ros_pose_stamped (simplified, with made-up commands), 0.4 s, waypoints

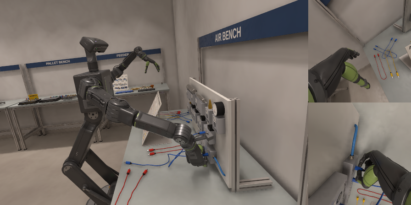R 605 -458 70, 52 76 -38, -2 -44 -90, 3, tips 16 34 107, 20 58 110, 7 45 63, -10 43 56, -22 42 51. L 405 448 412, -1 0 -100, -100 1 1, 96, tips 15 12 123, 21 -106 124, 4 -106 125, -13 -107 122, -28 -104 102. Base. Camera 397 -1229 554, 0 97 -25, 99 -3 -11
right_pose: {position: {x: 0.6049, y: -0.4577, z: 0.0705}, orientation: {x: -0.817, y: 0.151, z: -0.225, w: 0.509}}
right_gripper: {position: 0.0032}
right_thumb: {thumb_x: 0.0160, thumb_y: 0.0336, thumb_z: 0.1067}
right_index: {index_x: 0.0201, index_y: 0.0584, index_z: 0.1100}
right_middle: {middle_x: 0.0066, middle_y: 0.0452, middle_z: 0.0625}
right_ring: {ring_x: -0.0100, ring_y: 0.0433, ring_z: 0.0561}
right_little: {little_x: -0.0219, little_y: 0.0421, little_z: 0.0512}
left_pose: {position: {x: 0.4054, y: 0.4476, z: 0.4119}, orientation: {x: 0.705, y: -0.709, z: -0.001, w: 0.005}}
left_gripper: {position: 0.0960}
left_thumb: {thumb_x: 0.0150, thumb_y: 0.0120, thumb_z: 0.1231}
left_index: {index_x: 0.0211, index_y: -0.1056, index_z: 0.1242}
left_middle: {middle_x: 0.0040, middle_y: -0.1062, middle_z: 0.1253}
left_ring: {ring_x: -0.0125, ring_y: -0.1069, ring_z: 0.1215}
left_little: {little_x: -0.0281, little_y: -0.1044, little_z: 0.1022}
base: {forward: 0.0000, left: 0.0000, turn_left: 0.000}

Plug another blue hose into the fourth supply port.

right_pose: {position: {x: 0.5817, y: -0.4547, z: 0.0695}, orientation: {x: -0.817, y: 0.150, z: -0.224, w: 0.509}}
right_gripper: {position: 0.0146}
right_thumb: {thumb_x: 0.0170, thumb_y: 0.0274, thumb_z: 0.1063}
right_index: {index_x: 0.0170, index_y: 0.0664, index_z: 0.1072}
right_middle: {middle_x: 0.0066, middle_y: 0.0442, middle_z: 0.0685}
right_ring: {ring_x: -0.0100, ring_y: 0.0413, ring_z: 0.0611}
right_little: {little_x: -0.0219, little_y: 0.0410, little_z: 0.0544}
left_pose: {position: {x: 0.4038, y: 0.4476, z: 0.4124}, orientation: {x: 0.705, y: -0.709, z: -0.001, w: 0.005}}
base: {forward: 0.0003, left: 0.0000, turn_left: 0.000}
